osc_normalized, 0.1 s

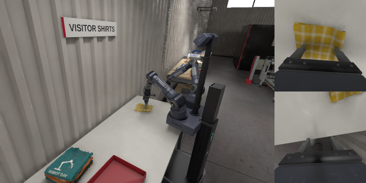R 472 -244 141, 17 5 -99, 95 27 17, 70. L 538 26 44, 0 0 -100, -54 84 0, 100. Base. Camera -443 1265 889, 62 -68 -39, -72 -69 4

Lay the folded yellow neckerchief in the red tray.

[0.000, 0.000, 0.000, 0.000, 0.000, 0.000, -0.27, 0.006, -0.004, -0.027, 0.000, 0.000, 0.000, -0.81, 0.000, 0.000, 0.000]
